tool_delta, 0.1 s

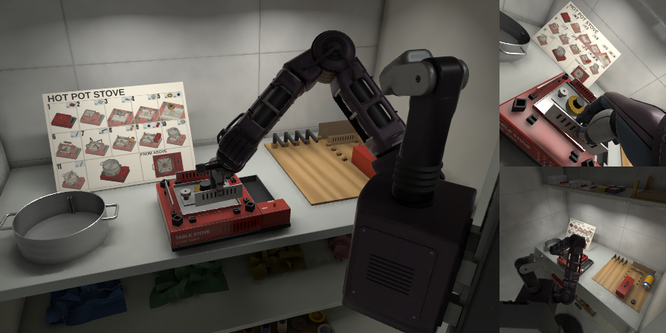R -72 511 838, -3 100 9, -36 -9 93, 0, tips 12 34 105, 20 45 106, 5 45 106, -8 35 48, -18 34 43. Base. Camera 643, 0 47 88, 100 -1 0

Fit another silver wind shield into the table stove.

R512493513500501503500t501511496i499495498m500495498r500500500l500500500 B500500500
